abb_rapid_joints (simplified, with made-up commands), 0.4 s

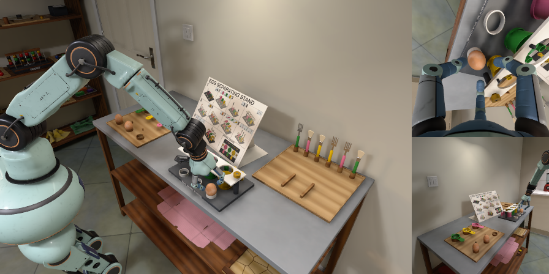R joints 50 44 91 30 34 -72, 418 -430 912, 29 -1 -96, 96 -3 29, 56, tips 0 -36 147, 31 18 147, -31 18 147. Torso joints 309. Base. Camera -95 -953 1596, 58 60 -55, 71 -70 -2
MoveAbsJ [50.2,43.7,91.1,30.2,34.2,-71.7], v10, fine, tool0;
g_MoveTo 55.7;
Set_thumb [0.0,-35.8,146.7];
Set_index [31.3,18.0,146.7];
Set_middle [-30.8,18.1,147.1];
Set_torso [309.0];
Set_base [0.0,0.0,0.0];

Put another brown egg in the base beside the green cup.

MoveAbsJ [47.5,36.7,103.2,34.8,31.6,-80.9], v200, fine, tool0;
g_MoveTo 58.1;
Set_thumb [0.0,-36.7,146.6];
Set_index [32.5,18.9,146.6];
Set_middle [-32.0,18.9,147.0];
Set_base [0.1,-0.2,0.0];
